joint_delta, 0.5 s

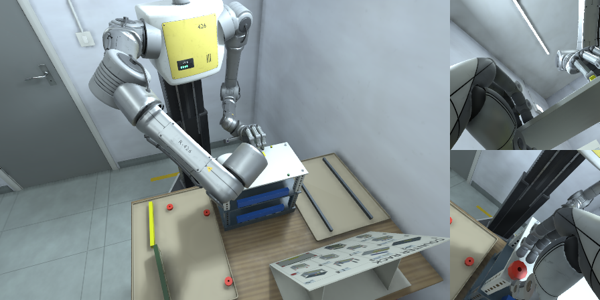R joints 94 36 -120 57 -32 90 31, 617 -144 283, 0 2 -100, -98 19 0, 33, tips 15 26 134, 26 75 135, 7 75 135, -11 43 71. L joints -12 1 -36 113 29 25 -41, 535 33 271, 97 -24 -9, -9 2 -100, 25, tips 11 -2 133, 22 -42 120, 5 -43 116, -11 -41 117. Torso joints 932. Base. Camera 1001 -354 871, -62 34 -71, 50 87 -2

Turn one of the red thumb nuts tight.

R579423468558250541086501t500500500i501500500m500499500r500500499 L501501499499502501502499t500501500i500500500m500500500r500500494 T499 B500500500
